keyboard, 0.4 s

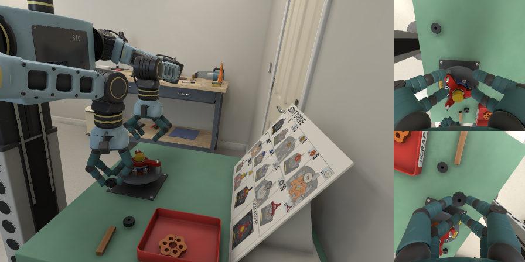R -182 311 484, 0 100 1, -97 1 -23, 20, tips 19 -18 131, 19 18 131, -19 8 128, -19 -5 127. L -130 286 668, 1 100 0, 99 -1 -13, 39, tips 19 27 112, 19 -27 112, -19 -28 112, -19 27 112. Base. Camera 403, 3 34 94, 100 -9 0

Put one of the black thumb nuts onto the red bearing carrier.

R> d60 r18 w81 q4 x15 L> d17 f5 w72 q4
